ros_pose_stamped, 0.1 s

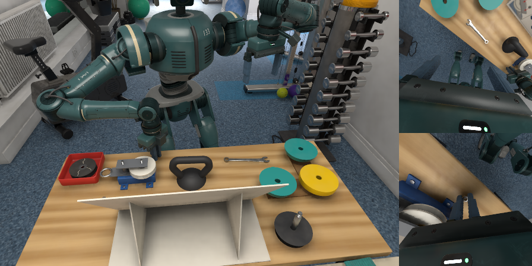R 295 -250 20, 1 1 -100, -50 87 0, 12. L 404 103 311, 0 0 -100, 0 -100 0, 110. Base. Camera 935 -423 655, -68 38 -63, 49 87 0
right_pose: {position: {x: 0.2954, y: -0.2503, z: 0.0196}, orientation: {x: -0.258, y: 0.966, z: 0.002, w: 0.006}}
right_gripper: {position: 0.0123}
left_pose: {position: {x: 0.4040, y: 0.1032, z: 0.3112}, orientation: {x: -1.000, y: -0.001, z: 0.000, w: 0.000}}
left_gripper: {position: 0.1100}
base: {forward: 0.0000, left: 0.0000, turn_left: 0.000}

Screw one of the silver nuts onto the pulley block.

right_pose: {position: {x: 0.2956, y: -0.2506, z: 0.0496}, orientation: {x: -0.258, y: 0.966, z: 0.002, w: 0.005}}
right_gripper: {position: 0.0001}
left_pose: {position: {x: 0.4039, y: 0.1033, z: 0.3113}, orientation: {x: -1.000, y: -0.001, z: 0.000, w: 0.000}}
base: {forward: -0.0001, left: 0.0001, turn_left: 0.000}
